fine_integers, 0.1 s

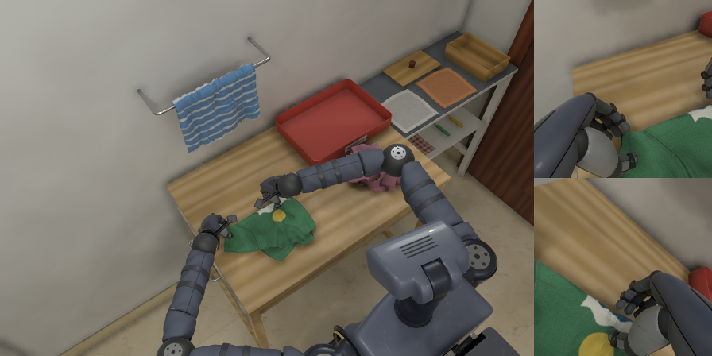R 620 14 861, -5 0 -100, 100 1 -5, 28, tips 15 25 124, 21 69 125, 4 69 125, -13 69 121, -28 71 109. L 616 191 864, -1 -45 -89, -100 1 0, 28, tips 15 -25 125, 21 -69 126, 4 -68 125, -13 -69 122, -28 -71 109. Base. Camera -82 372 2099, 52 -26 -81, -54 -84 -8
61985,1394,86051,-21846,-22092,489,2848,1489,2536,12415,2119,6861,12510,379,6906,12527,-1269,6925,12131,-2779,7132,10906,61639,19077,86371,19477,-19719,4591,2841,1490,-2516,12452,2058,-6871,12569,394,-6843,12546,-1261,-6902,12159,-2803,-7098,10943,0,0,0

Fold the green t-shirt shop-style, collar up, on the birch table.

61762,337,87831,-21448,-22658,267,3264,1489,2236,12415,2125,7001,12506,383,7022,12523,-1268,7067,12130,-2779,7332,10906,61326,20085,88130,19168,-20269,4233,3277,1490,-2216,12452,2057,-7006,12513,394,-7143,12546,-1261,-7202,12159,-2800,-7307,10941,9,0,2
